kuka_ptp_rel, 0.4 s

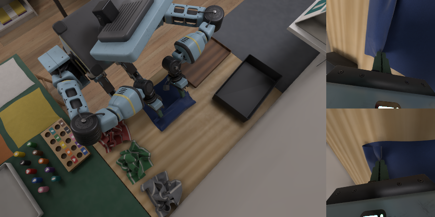R joints 140 18 -110 123 -114 78 21, 474 -41 40, 50 0 -86, -86 3 -50, 2. L joints 130 39 -101 131 59 -82 4, 478 127 37, 49 -3 -87, -87 3 -49, 2. Torso joints 307. Base. Camera 701 -241 1004, -23 23 -94, 70 71 0

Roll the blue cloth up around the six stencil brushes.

R: PTP_REL {A1 -0.50, A2 0.03, A3 0.02, A4 -0.12, A5 -0.44, A6 0.13, A7 -0.04}
R: GRIP(0.0)
L: PTP_REL {A1 -0.47, A2 0.20, A3 -0.21, A4 0.20, A5 -1.00, A6 0.38, A7 0.36}
L: GRIP(0.0)
